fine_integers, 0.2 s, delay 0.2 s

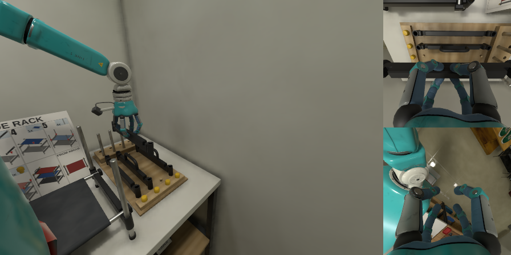R -81 -306 709, -1 -19 -98, -100 0 1, 40, tips 0 -27 123, 27 0 123, 0 27 123, -27 0 123. L 345 574 205, 0 0 -100, -72 69 0, 20, tips 0 16 120, 18 0 120, 0 -17 120, -17 0 120. Base. Head 43 23. Camera 143 63 438, 67 63 -39, 68 -73 0
-8129,-30574,70930,21160,-21129,1944,4019,0,-2697,12325,2663,0,12273,0,2662,12273,-2664,0,12273,34525,57436,20523,-12289,28881,65,2018,0,1649,11983,1792,0,12038,0,-1709,12018,-1689,0,12038,0,0,0,7488,4010

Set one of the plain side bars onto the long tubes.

-8131,-30593,70931,21167,-21136,1944,4032,0,-2697,12330,2692,0,12282,0,2692,12282,-2694,0,12282,28353,53668,27291,-12306,28932,19,531,0,-1476,9352,-2480,0,7500,0,2490,7510,2508,0,7435,17,0,-2,7461,4014
